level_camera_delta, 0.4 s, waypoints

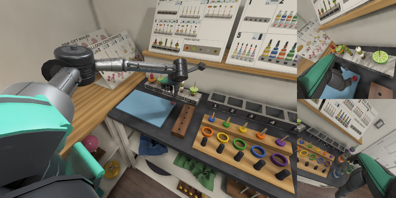R 383 234 88, 0 100 0, 65 0 76, 96, tips 15 -12 123, 21 106 124, 4 106 125, -13 107 122, -28 104 102. L 90 427 522, 7 100 3, 30 0 -96, 14, tips 15 -27 124, 15 -67 126, 6 -44 74, -10 -40 66, -21 -39 60. Base. Head 41 35. Camera 515, -6 66 75, 100 9 0

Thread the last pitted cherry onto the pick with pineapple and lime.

R500500500 L494517491500500500501t500500500i500500500m500500500r500500500l500500499 B500500500
